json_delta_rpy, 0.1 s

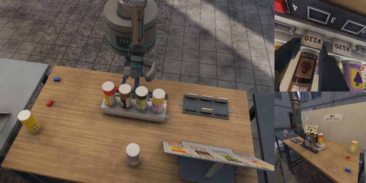R 559 105 67, 67 -1 -74, 3 100 1, 51. Base. Camera 1201 236 1017, -57 -10 -81, -16 99 -1

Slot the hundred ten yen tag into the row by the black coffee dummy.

{"arm": {"grip": 0.73}}
